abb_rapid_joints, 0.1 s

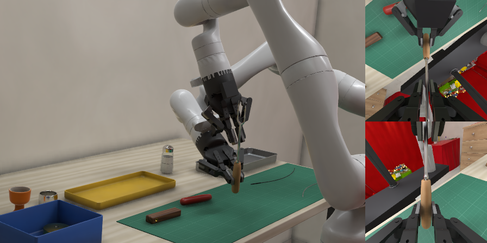R joints 5 68 -31 63 -26 92 111, 419 21 97, -76 51 -40, 62 74 -25, 18. L joints 21 35 -14 70 -5 98 8, 398 82 217, -44 2 -90, -60 -76 27, 13. Camera -153 1389 501, 46 -87 -18, -87 -48 7
T_ROB_R: MoveAbsJ [4.9,67.6,-30.8,63.3,-26.3,91.8,111.4], vmax, fine, tool0;
T_ROB_R: g_MoveTo 18.4;
T_ROB_L: MoveAbsJ [20.7,34.6,-13.8,70.5,-5.1,98.3,7.8], vmax, fine, tool0;
T_ROB_L: g_MoveTo 13.0;

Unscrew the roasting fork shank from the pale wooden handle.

T_ROB_R: MoveAbsJ [4.8,67.6,-30.9,63.4,-26.3,91.8,111.4], vmax, fine, tool0;
T_ROB_R: g_MoveTo 0.0;
T_ROB_L: MoveAbsJ [28.8,30.5,-16.4,74.3,8.1,93.9,15.3], vmax, fine, tool0;
